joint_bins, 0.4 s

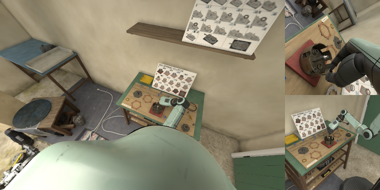R joints 11 11 94 41 -93 -102, 563 33 124, 37 2 -93, -1 100 2, 3, tips 19 39 149, 21 70 150, 8 53 80, -13 50 71. Torso joints 770. Base. Camera 54 21 926, 53 25 -81, 43 -90 0

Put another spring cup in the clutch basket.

110 128 124 123 145 143 1 128 128 128 128 128 128 128 128 128 128 128 128 128 128 128 128
